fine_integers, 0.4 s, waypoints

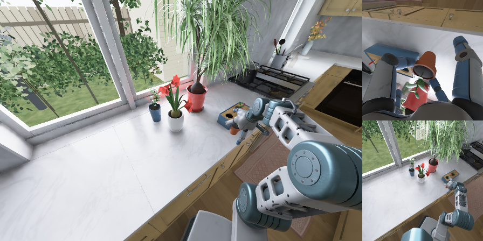R 592 166 1055, 43 22 -87, -45 89 1, 53, tips 0 -35 157, 98 0 156, 0 37 157, -97 0 156. Base. Head 30 43. Camera 12 204 1556, 63 36 -69, 50 -87 0
59173,16630,105484,-6079,25707,1661,5327,0,-3533,15665,9755,0,15580,0,3695,15719,-9716,0,15605,0,0,0,5195,7582

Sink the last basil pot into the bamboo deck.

71769,20697,107262,-7250,25110,2098,3880,0,-2330,15266,9717,0,15597,0,1745,15018,-9709,0,15611,-9,0,-1,5191,7582
